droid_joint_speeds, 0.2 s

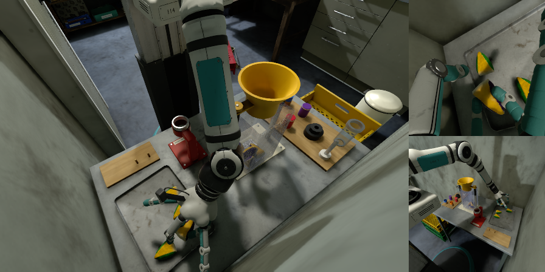R joints 18 76 66 111 -38 119, 694 -352 107, 12 -64 -75, -14 74 -66, 50, tips 0 -33 146, 112 -36 129, 19 27 147, -19 27 146, -113 -36 129. Torso joints 878. Camera 817 -334 673, -50 30 -81, 54 84 -3

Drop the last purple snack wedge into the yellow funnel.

[-0.02, -0.29, 0.32, -0.03, 0.01, 0.04, 0.70, 0.000, 0.000, 0.000, 0.000, 0.000, 0.000, 0.000, 0.000, 0.000, 0.000, 0.000, 0.000, 0.000, 0.000, 0.000, 0.001]
